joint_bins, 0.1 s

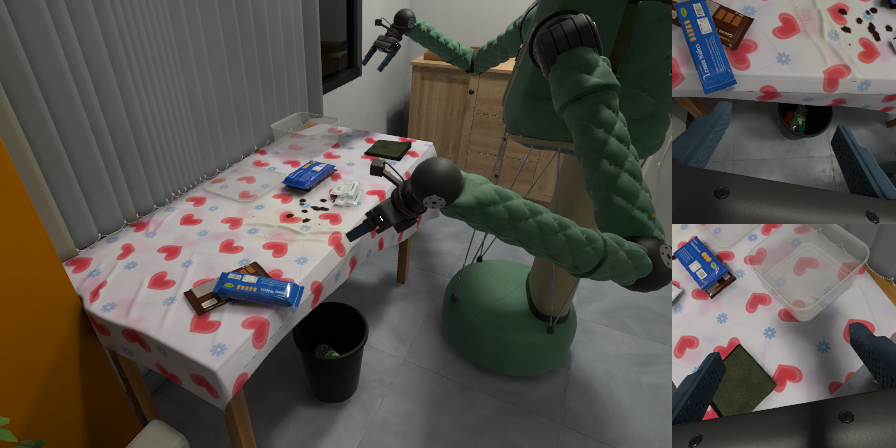R joints 32 58 -22 131 -109 73 8, 666 -260 1054, 51 48 -72, 70 -72 1, 110. L joints -28 44 55 115 -94 83 -38, 470 733 950, 63 -31 -71, -44 -90 0, 89. Torso joints 668. Base. Camera 323 1451 1430, 24 -80 -54, -96 -27 -3

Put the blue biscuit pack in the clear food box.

134 119 119 126 123 132 127 255 128 128 128 128 128 128 128 207 128 128 128 128
